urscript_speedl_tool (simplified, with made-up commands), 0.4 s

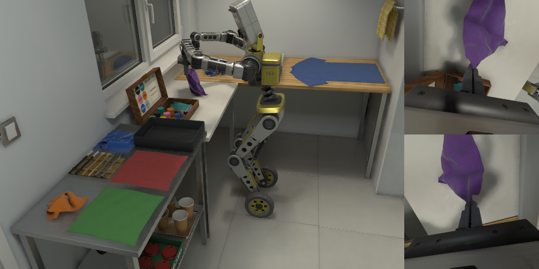R -102 763 2471, -13 99 -5, -96 -11 27, 2. L -150 763 2310, -8 99 10, 96 11 -25, 2. Base. Camera 959, -3 48 88, 100 5 0

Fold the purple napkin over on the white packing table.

right: speedl(in_tool([-0.007, 0.072, -0.136, -0.25, -0.09, -0.02]), a=5)
right: rq_move(252)
left: speedl(in_tool([-0.019, -0.065, -0.139, 0.26, -0.08, 0.03]), a=5)
left: rq_move(253)
set_base([0.000, 0.000, 0.000])
